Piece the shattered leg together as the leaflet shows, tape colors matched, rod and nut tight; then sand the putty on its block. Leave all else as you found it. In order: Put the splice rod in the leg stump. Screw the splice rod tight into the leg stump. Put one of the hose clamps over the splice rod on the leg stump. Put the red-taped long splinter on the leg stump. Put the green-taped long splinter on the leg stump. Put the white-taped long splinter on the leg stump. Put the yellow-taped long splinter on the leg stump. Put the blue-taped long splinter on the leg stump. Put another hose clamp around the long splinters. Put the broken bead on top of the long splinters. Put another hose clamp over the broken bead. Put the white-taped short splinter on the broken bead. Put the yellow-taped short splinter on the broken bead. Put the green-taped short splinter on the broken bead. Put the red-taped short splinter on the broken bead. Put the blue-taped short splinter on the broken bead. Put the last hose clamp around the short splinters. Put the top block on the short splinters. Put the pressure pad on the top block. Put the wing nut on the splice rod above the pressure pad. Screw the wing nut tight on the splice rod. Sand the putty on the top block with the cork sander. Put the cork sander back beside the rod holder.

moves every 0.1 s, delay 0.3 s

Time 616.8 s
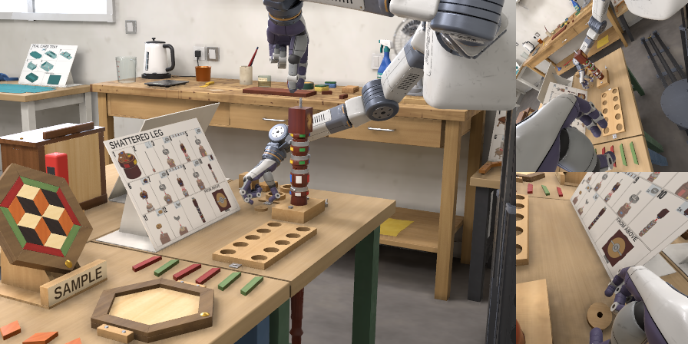C513 R503646766514593465407500463029t516516609i516577610m506543574r490540565l479539559e588568772 L518536592500600500483500401031t513476624i521426625m504433625r490458557l478459551e578500526

R500507500t500495499i499505499m500500502r500500502l500500502
R500506500r500500502l500500503
Ri499507500m500500503r500500502
Ri500502500r500500502l500500501
R500501500
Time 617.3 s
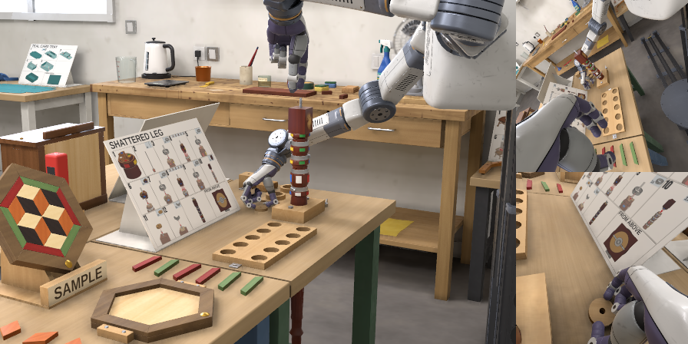C513 R503649766514593465407500463021t516522607i517572608m506543571r490540563l479539557e586569769 L518536592500600500483500401031t513476624i521426625m504433625r490458557l478459551e578500526

Rr500500501
hold
Rt500504500i500495500
hold
Ri500495500
Rt501504500i501495500
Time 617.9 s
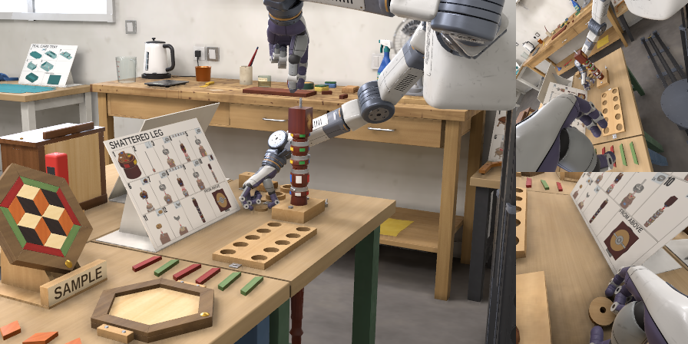C513 R503650766514593466407500463029t516517607i516578608m506543574r490540566l478539559e585569769 L518536592500600500483500401031t513476624i521426625m504433625r490458557l478459551e578500526

Ri501495500
Ri500495500
Rt499499499i500499499r500500499
Rt499502499i500497499m500500497r500500497l501500498
hold
Rt500504499i501496499m500500497r500500497l501500497
